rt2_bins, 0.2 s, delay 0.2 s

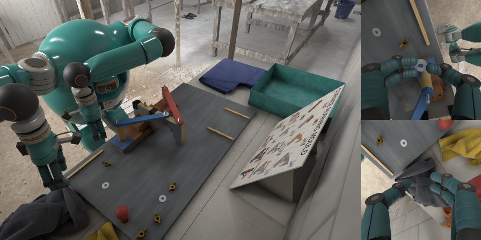R 421 -390 198, -1 0 -100, 82 -58 0, 34, tips 0 -27 145, 12 25 146, -12 24 146. L 310 -205 126, 0 0 -100, -90 44 0, 13, tips 0 17 129, 12 -13 130, -12 -13 130. Base. Camera 871 -473 686, -45 59 -67, 81 59 -2

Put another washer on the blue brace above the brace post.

0 128 128 128 128 128 128 186 128 128 128 128 128 128 128 128 128 136 153 136 128 127 103 255 128 128 128 128 128 128 128 128 128 128 128 128
